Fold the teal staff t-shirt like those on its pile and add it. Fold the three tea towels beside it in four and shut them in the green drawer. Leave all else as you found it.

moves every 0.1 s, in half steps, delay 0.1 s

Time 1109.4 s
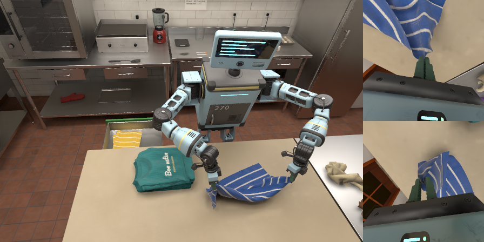C542 R546755406520596482498519598013e478690466 L659763424501599486585506552002e698682492

hold
hold
hold
hold
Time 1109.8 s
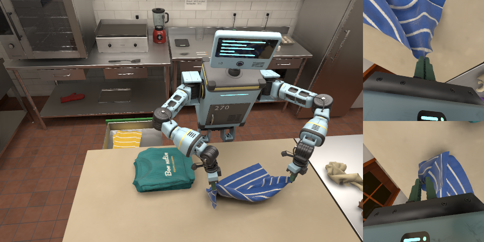C542 R546755406520596482498519598013e478690466 L659763424501599486585506552002e698682493

hold
hold
hold
hold
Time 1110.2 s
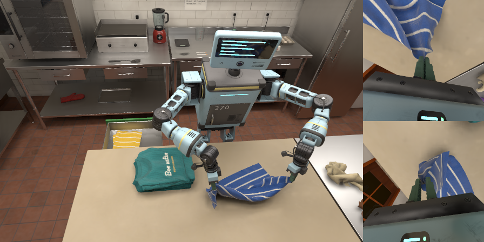C542 R546755406520596482498519598013e478690466 L659763424501599486585506552002e698682493

R500500500500500500512
hold
hold
hold
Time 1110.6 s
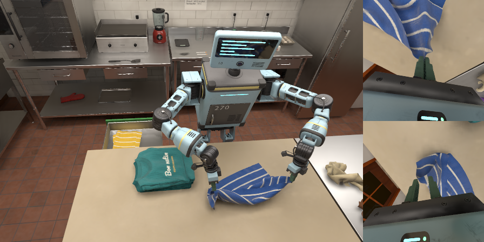C542 R546755406520596482498519598025e478690466 L659763424501599486585506552002e698682493

R500500500500500500510
hold
hold
hold
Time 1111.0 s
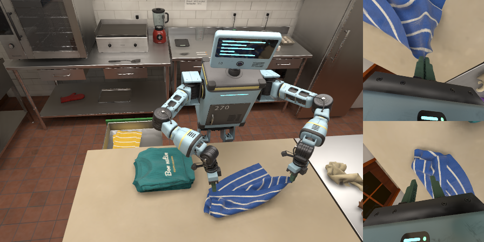C542 R546755406520596482498519598035e478690466 L659763424501599486585506552002e698682493

R500494500
R496476502501502501500
R493458507504508504508
R495448520509514505500e501464501
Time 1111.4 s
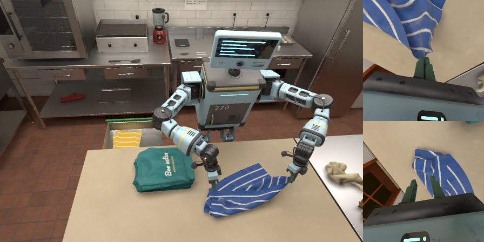C542 R545751407518597482499518598036e478689466 L659763424501599486585506552002e698682493

R507454534509520505500
R525480552510528504500
R544504564510532501500
R556514569509528503500
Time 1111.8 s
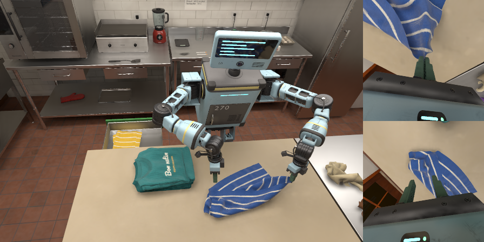C542 R548745416513598486516512598043e478683466 L659763424501599486585506552002e698682492

R560514571509526503500e532490486
R564514569507524501500e541490483
R567514566507522501500e548496482
R565516565508522500500e550500482
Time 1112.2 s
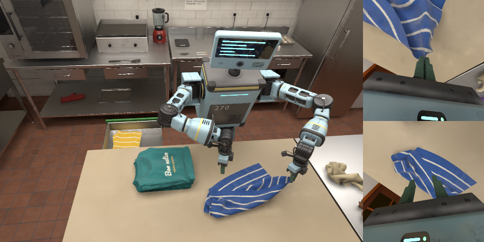C542 R562748431508599490535507593043e486681463 L659763424501599486585506552002e698682492

R568516565508524500500
R570520563507524501500
R571520559507524501500
R571522556506524500500
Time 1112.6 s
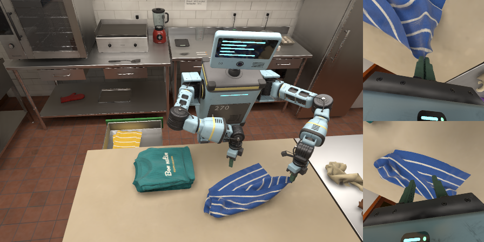C542 R578752445506600494551502586043e499682458 L659763424501599486585506552002e698682492

R572524555504524501500e578508491
R571526553504524501500e582508495
R572532552504522501500e582514498
R572536549504522501500
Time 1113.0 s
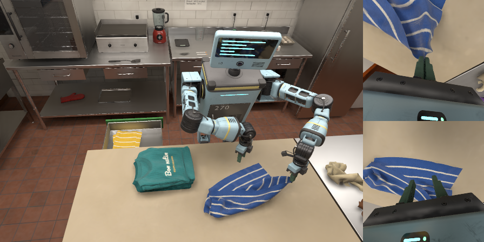C542 R594757457503600497566500575043e516684456 L659762424501599486585506552002e698682493

R572536546501522501500
R570538545501522501500
R570544542504524501500
R570550536504524501500
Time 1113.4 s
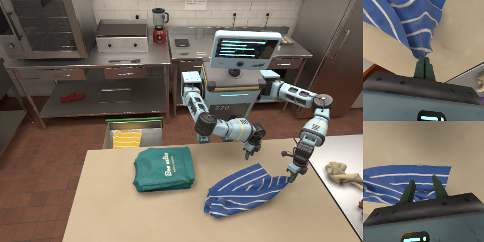C542 R612767467500600499580500560043e539692458 L659763424501599486585506552002e698682492

R570556531501522501500e577538526
R564562525500522500500e570538531
R556562520501520499500
R540550513500514497500
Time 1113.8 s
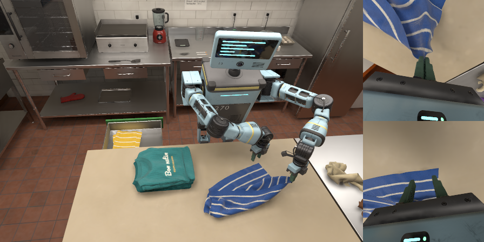C542 R624779473499600500588501548043e551699463 L659763424501599486585506552002e698682492

R523536508499508499500
R510516501499504499500
hold
hold
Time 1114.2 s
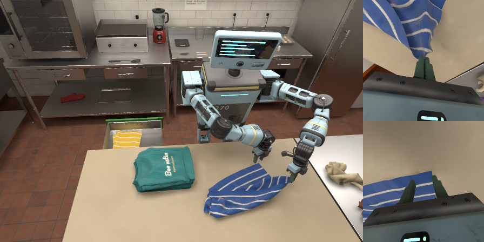C542 R629785474500600500591500542043e558705467 L659763424501599486585506552002e698682492

R500500500
hold
R500502500
R497512503500502500500
R494522503500504500500
R493528504500504500500
